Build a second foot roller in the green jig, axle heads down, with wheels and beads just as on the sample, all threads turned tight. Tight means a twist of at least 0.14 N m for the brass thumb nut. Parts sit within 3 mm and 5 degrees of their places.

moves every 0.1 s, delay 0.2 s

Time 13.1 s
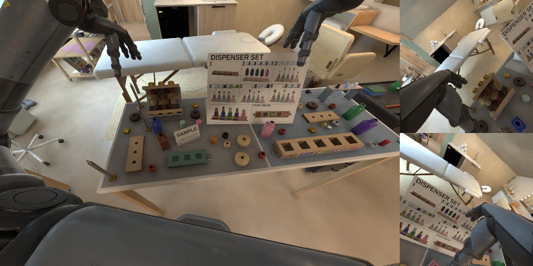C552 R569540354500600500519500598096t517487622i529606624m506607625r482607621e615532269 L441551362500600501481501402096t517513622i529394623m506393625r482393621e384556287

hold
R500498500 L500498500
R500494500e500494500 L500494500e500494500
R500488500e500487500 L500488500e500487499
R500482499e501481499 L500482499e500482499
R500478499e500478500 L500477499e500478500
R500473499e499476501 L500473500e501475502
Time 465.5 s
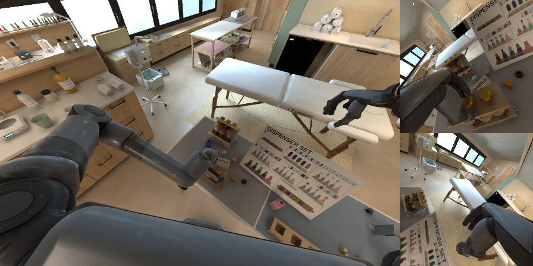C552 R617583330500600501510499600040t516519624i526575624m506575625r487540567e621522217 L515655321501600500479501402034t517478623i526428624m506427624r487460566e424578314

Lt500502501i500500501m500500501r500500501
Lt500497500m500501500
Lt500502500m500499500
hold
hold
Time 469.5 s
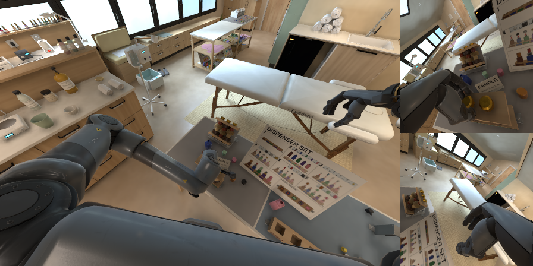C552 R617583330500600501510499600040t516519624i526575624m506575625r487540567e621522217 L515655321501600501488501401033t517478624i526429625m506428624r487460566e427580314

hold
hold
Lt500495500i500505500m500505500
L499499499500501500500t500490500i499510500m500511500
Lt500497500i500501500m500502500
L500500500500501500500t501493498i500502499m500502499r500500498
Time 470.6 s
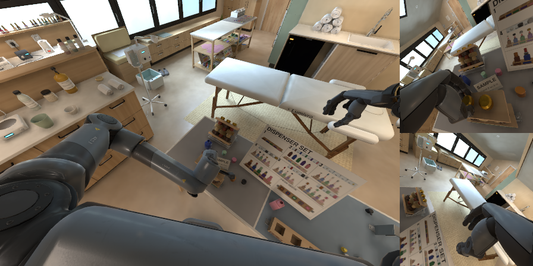C552 R617583330500600501510499600040t516519624i526575624m506575625r487540567e620522217 L515655321501600501472501404021t517471623i525434624m506433624r487460563e423577314

L498500499499552500500r500500497e482461504
L499500499499552500500
L499500499499548500500t500492498i500504499m500504499e505463509
L499499500499531499500t500497500i500501500m500501500r500500501
L500499501499512499500t500501500i500499500m500499500
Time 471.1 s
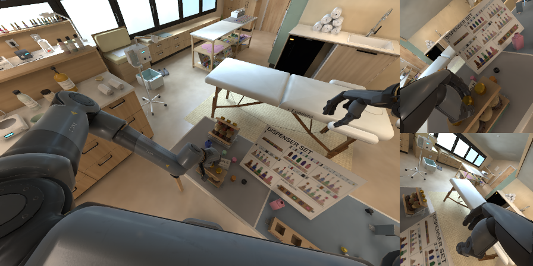C552 R617583330500600501510499600040t516519624i526575624m506575625r487540567e621522217 L515654320500600501406500466021t517472623i525435624m506434624r487460559e418556318

L500500500499503500500i500499500m500499500
L500500499500502500500t500501500i500498500m500498500r500500501
Lt500502500i500497500m500497500
Lt500501500i500498500m500498500
L500500500500496500500t500508500i501493500m500493500r500500502
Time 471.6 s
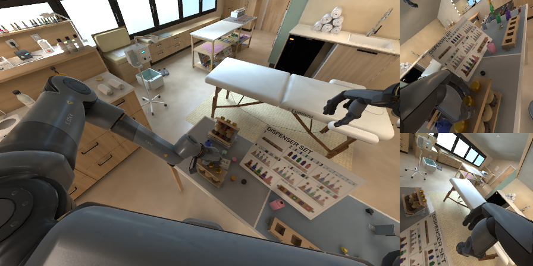C552 R617582330500600501510499600040t516519624i526575624m506575625r487540567e621522217 L515654320501600501402501478026t517475624i525432624m506432624r487460561e419554319

L500500500500488500500t500510500i501492500m500492500r500500503
L501500500500473500500r500500504e492522493
L500500500500458500500t499498500i500499500m500499500r500500504e495531492
L500500500500451500500t500491499i500504500m500504500r500500502
L500500500501449500500t500496500i500501500m500502500r500500502e514539495
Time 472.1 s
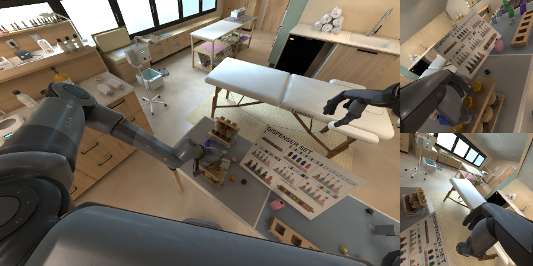C552 R617583330500600501510499600040t516519624i526575624m506575625r487540567e620522216 L515654320501600500413501450044t517484624i526424624m506423624r487460565e416562316

L501500501501449500500t500498500r500500501
L501500501501453500500t500495500i500502500m500502500r500500499e527536496
L500500500501471501500t499500500i500502500m500502500r500499500
L500500499501490501500t500498500i500501500m500501500r500500499
Lt500502500i500501500m500501500r500500501
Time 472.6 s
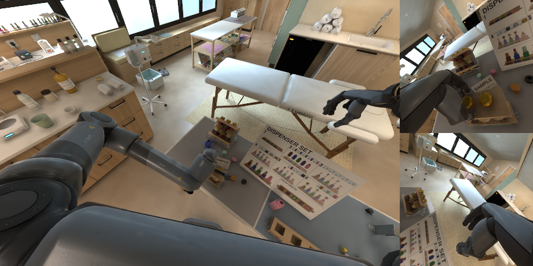C552 R617583330500600501510499600040t516519624i526575624m506575625r487540567e620522216 L515654321502600500484500401033t517476623i526427624m506427624r487460566e425580314

hold
L500500500500500500500
Lt500501500
hold
hold
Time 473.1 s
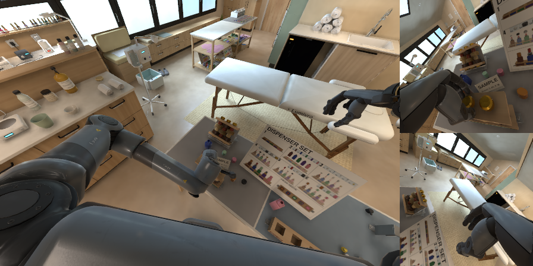C552 R617583330500600501510499600040t516519624i526575624m506575625r487540567e621522216 L515654321501600501489501401033t517477623i526428624m506428624r487460567e426581314

hold
hold
L499500499500501500500t500498500i500502500m500502500
Lt500492500i499507500m500508500
L500499500500501500500t500497500i500503500m500502500
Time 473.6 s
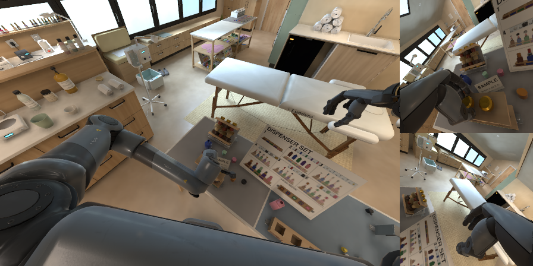C552 R617583330500600501510499600040t516519624i526575624m506575625r487540567e621522216 L515654321501600501488501401033t517478623i526429624m506429624r487460567e426581314

L500499500500502500500t500495500m500501500r500500499
Lt501492498i500502499m500502499r500500497
L500500500500505500500t501488497i500504499m500505498
L500500500500522500500r500500497
L499500500500541500500t501490497i500506499m500506498r500500497e477466505
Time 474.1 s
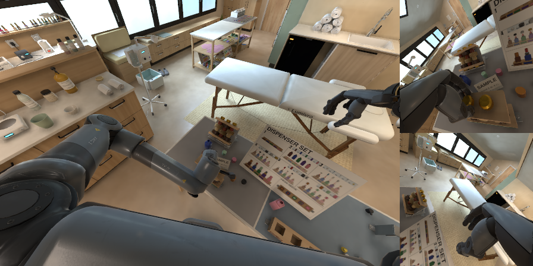C552 R617583330500600501510499600040t516519624i526575624m506575625r487540567e620522217 L515654320501600501483501401022t517471623i525433624m506432624r487460565e425580314

L499500500500550500500r500500497
L499500499499552500500r500500497
L499500499499552500500t500490498r500500497e492461506
L499500500499548500500t500492498i500503499m500504499r500500498
L500499500499530500500t500497500i500501500m500501500r500500501
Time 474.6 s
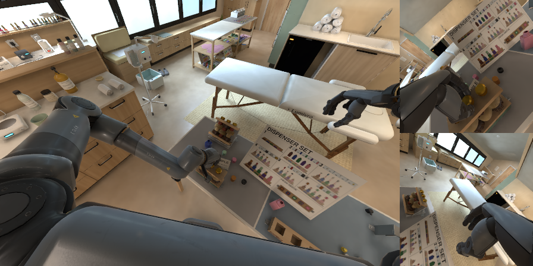C552 R617583330500600501510499600040t516519624i526575624m506575625r487540567e621522217 L515655320500600501409501459021t517471623i525434624m506433624r487460560e417561317

L500499500499511499500t500500499i500499500m500499500
L500500500499503500500t500501500i500499500m500499500
L499500500500502500500t500501500i500498500m500498500
Lt500502500i500497500m500497500
Li500498500
